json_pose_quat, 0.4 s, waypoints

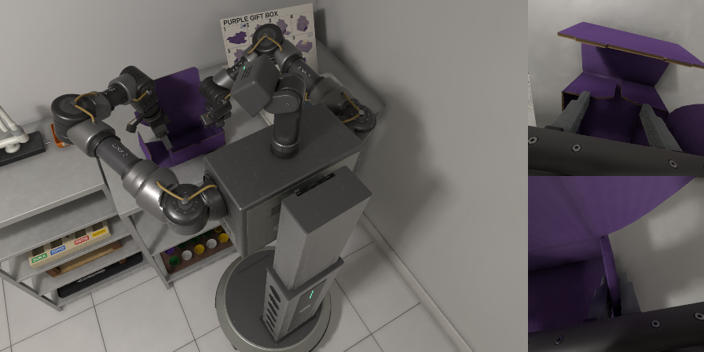R 563 -45 38, 48 -8 -88, -3 -100 8, 12. L 545 164 88, -2 -14 -99, 100 -5 -1, 72. Base. Camera -370 346 1091, 47 -33 -82, -54 -84 3
{"right": {"position": [0.563, -0.045, 0.038], "rotation": [0.041, 0.969, -0.004, 0.246], "gripper": 0.012}, "left": {"position": [0.545, 0.164, 0.088], "rotation": [0.043, 0.724, 0.687, -0.054], "gripper": 0.072}, "base": [0.000, 0.000, 0.000]}

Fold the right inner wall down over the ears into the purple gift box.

{"right": {"position": [0.564, -0.051, 0.018], "rotation": [0.096, 0.965, 0.004, 0.245], "gripper": 0.013}, "left": {"position": [0.546, 0.165, 0.081], "rotation": [0.039, 0.724, 0.686, -0.057]}}
